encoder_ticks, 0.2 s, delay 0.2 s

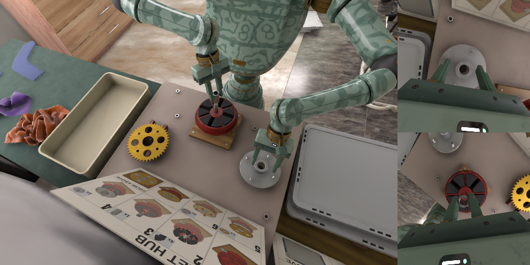R joints 105 21 -98 109 -116 81 12, 430 8 214, 18 24 -95, 81 -58 1, 24. L joints 78 47 -89 101 -149 79 39, 557 240 90, 45 0 -89, 1 -100 0, 60. Torso joints 387. Base. Camera 842 193 755, -41 -28 -87, -43 90 -9
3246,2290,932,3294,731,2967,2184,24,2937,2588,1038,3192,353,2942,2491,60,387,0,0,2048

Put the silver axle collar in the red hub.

3239,2291,928,3296,723,2961,2192,0,2937,2588,1038,3192,354,2942,2491,60,387,0,0,2048
